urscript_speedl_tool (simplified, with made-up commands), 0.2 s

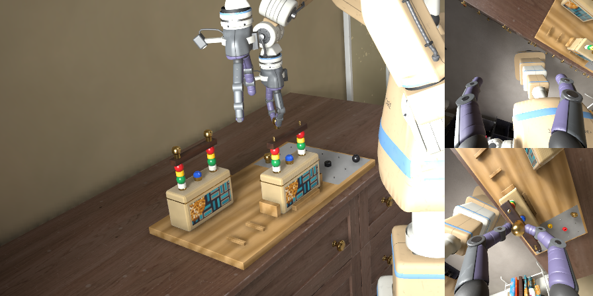R 74 583 1535, 0 100 1, -25 -1 97, 19, tips 0 -19 145, 0 17 145. L 0 384 1130, 0 100 0, 19 0 98, 126, tips 0 75 146, 0 -74 147. Base. Camera 858, -5 39 92, 99 12 0

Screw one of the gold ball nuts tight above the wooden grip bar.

right: speedl(in_tool([0.028, -0.090, -0.016, 0.01, 0.00, -0.29]), a=5)
right: rq_move(246)
right: set_thumb([0.000, 0.000, 0.000])
right: set_index([0.000, 0.000, 0.000])
left: speedl(in_tool([0.000, -0.002, 0.000, 0.00, 0.00, 0.00]), a=5)
left: rq_move(0)
left: set_thumb([0.000, 0.000, 0.000])
left: set_index([0.000, 0.000, 0.000])
set_base([0.000, 0.000, 0.00])
